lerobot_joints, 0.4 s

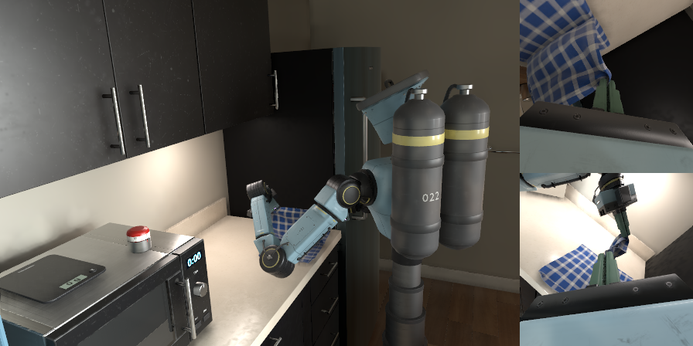R joints 80 5 -110 121 -17 -52 -126, 297 213 1082, 38 91 -16, 71 -18 68, 3. L joints -1 45 26 124 -100 81 114, 414 356 1090, 63 -50 -59, 77 30 57, 2. Torso joints 353. Camera -1141 861 1678, 93 -27 -26, -30 -95 -7
{"right_j1.pos": 80.2, "right_j2.pos": 5.3, "right_j3.pos": -109.6, "right_j4.pos": 121.3, "right_j5.pos": -17.3, "right_j6.pos": -51.6, "right_j7.pos": -125.6, "right_grip.pos": 2, "left_j1.pos": -0.6, "left_j2.pos": 45.2, "left_j3.pos": 26.5, "left_j4.pos": 123.7, "left_j5.pos": -100.2, "left_j6.pos": 80.7, "left_j7.pos": 113.9, "left_grip.pos": 2, "t1.pos": 352.7}

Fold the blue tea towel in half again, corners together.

{"right_j1.pos": 80.9, "right_j2.pos": 13.8, "right_j3.pos": -100.2, "right_j4.pos": 127.8, "right_j5.pos": -13.7, "right_j6.pos": -56.8, "right_j7.pos": -119.0, "right_grip.pos": 0, "left_j1.pos": 17.6, "left_j2.pos": 47.0, "left_j3.pos": 12.9, "left_j4.pos": 123.1, "left_j5.pos": -103.9, "left_j6.pos": 76.5, "left_j7.pos": 125.8, "left_grip.pos": 0, "t1.pos": 352.7}
